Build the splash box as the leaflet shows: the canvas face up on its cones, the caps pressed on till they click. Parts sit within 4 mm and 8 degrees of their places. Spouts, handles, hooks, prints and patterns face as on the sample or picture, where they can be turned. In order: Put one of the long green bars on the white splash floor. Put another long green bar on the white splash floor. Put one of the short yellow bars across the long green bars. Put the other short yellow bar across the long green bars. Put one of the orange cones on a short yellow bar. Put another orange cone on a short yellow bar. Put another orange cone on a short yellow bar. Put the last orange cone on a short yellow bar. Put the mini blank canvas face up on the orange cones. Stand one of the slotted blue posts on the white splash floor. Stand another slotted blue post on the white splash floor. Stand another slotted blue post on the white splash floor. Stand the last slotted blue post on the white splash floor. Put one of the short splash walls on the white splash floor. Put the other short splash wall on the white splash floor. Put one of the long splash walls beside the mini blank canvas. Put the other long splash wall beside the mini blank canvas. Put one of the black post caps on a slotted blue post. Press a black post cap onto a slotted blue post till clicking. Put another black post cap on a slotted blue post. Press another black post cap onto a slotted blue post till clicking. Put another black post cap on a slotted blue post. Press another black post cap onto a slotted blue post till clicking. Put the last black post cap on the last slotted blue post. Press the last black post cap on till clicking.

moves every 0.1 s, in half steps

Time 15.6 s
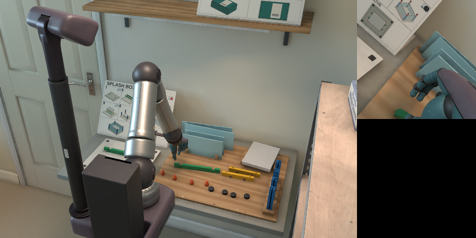C532 R500779618500600501524499597030t515524625i524569625m506569625r490541566l479539559e476647562

R628510459500496500500
R603514467
R577516475500498500500e575516487
R549514484e544514495
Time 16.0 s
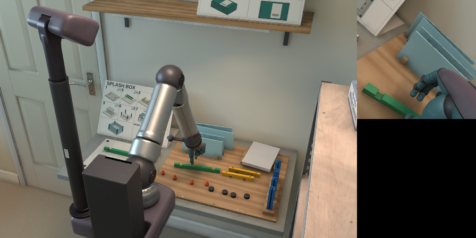C532 R518781613500600500522500597030t515524625i524569625m506569625r490541566l479539559e495649558

R524508492e523510500
Re511506500
hold
hold
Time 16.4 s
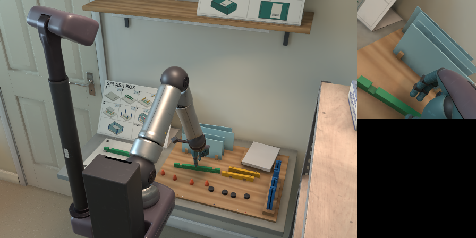C532 R522783612500600500522500598030t515524625i524569625m506569625r490541566l479539559e498650558

R501498498
R501502498
R501514498
R501530498499500502500
R501542498e498536529
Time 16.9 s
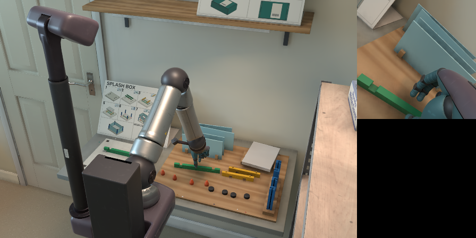C532 R522786612500600500522500598030t515524625i524569625m506569625r490541566l479539559e499651559

R501544498e497538531
R498530499
R499516497
hold
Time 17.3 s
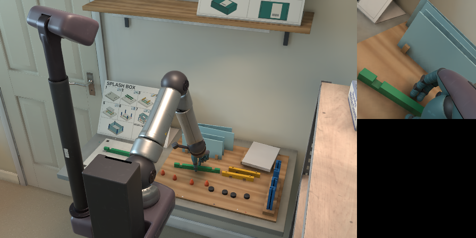C532 R522791612499600500522500598030t515524625i524569625m506569625r490541566l479539559e498656563

Rt500506500i500495500m500495500
hold
Rt500506500i500495500m500495500
Rt500505500i500495500m500495500
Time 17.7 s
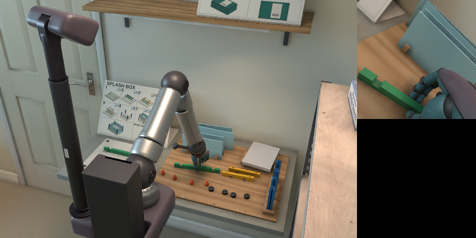C532 R522791612500600500522500598019t515530625i524564625m506564625r490541566l479539559e498656563

Rt500505500i500495500m500495500
Rt500505500i500495500m500495500
Rt500505500i500495500m500495500
Rt500503499i500498499m500498499
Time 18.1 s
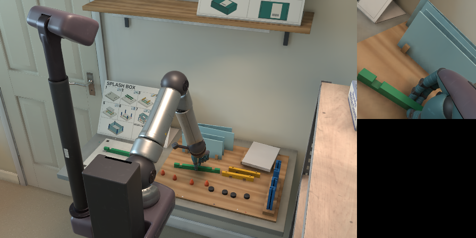C532 R522791612500600500522500598011t515534625i524559626m506560626r490541566l479539559e498656563

Rt501511496i499496498m500496497r500500498l500500499
Rt502518493i498493497m500493496r500500497l500500497
Rt502520492i498491497m500492496
Ri498490497m499491496r500500497l501501497
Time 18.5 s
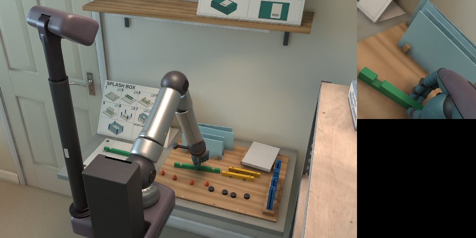C532 R522791612500600500522500598008t515537624i524559625m507559625r490540563l479539557e498656563

Rt502518493r500500497l501501498
Ri498489496l501501498
Rr500500497l500500498
hold
Rr500501497l500500498
